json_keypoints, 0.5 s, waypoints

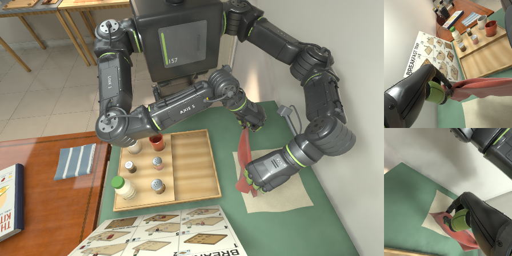R 387 126 970, 0 -1 -100, 35 94 -1, 0, tips 16 41 123, 16 55 124, 7 45 63, -10 43 56, -22 42 51. L 557 57 968, 0 0 -100, 0 100 0, 0, tips 15 -37 124, 17 -51 124, 6 -45 63, -10 -43 56, -22 -42 51. Base. Camera 667 -149 1465, -56 16 -82, 32 95 -3
{"right": {"points": [387.3, 127.7, 1090.1, 383.8, 117.1, 970.2, 390.8, 135.8, 970.0], "thumb": [15.6, 40.7, 122.5], "index": [16.4, 55.0, 123.6], "middle": [6.6, 44.9, 63.0], "ring": [-10.5, 42.7, 56.1], "little": [-22.2, 42.0, 50.8]}, "left": {"points": [556.7, 57.2, 1088.3, 556.8, 66.6, 968.2, 556.8, 46.6, 968.3], "thumb": [15.2, -37.2, 123.5], "index": [17.3, -51.5, 123.9], "middle": [6.5, -45.2, 62.5], "ring": [-9.9, -43.0, 55.8], "little": [-21.8, -41.8, 50.6]}, "base": [0.0, 0.0, 0.000]}

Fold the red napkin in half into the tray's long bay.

{"right": {"points": [328.5, 70.5, 1061.4, 326.5, 59.7, 941.5, 329.1, 79.5, 941.4], "thumb": [17.0, 50.3, 119.1], "index": [17.9, 44.6, 119.2], "middle": [6.5, 45.0, 63.1], "ring": [-10.7, 42.8, 56.8], "little": [-21.8, 41.9, 50.7]}, "left": {"points": [502.5, 18.0, 1060.0, 503.8, 27.0, 939.9, 501.6, 7.2, 940.1], "thumb": [16.8, -50.8, 119.0], "index": [18.8, -40.8, 119.8], "middle": [6.4, -45.0, 63.2], "ring": [-10.0, -43.3, 55.7], "little": [-21.5, -41.8, 50.6]}, "base": [-0.2, 0.1, 0.000]}
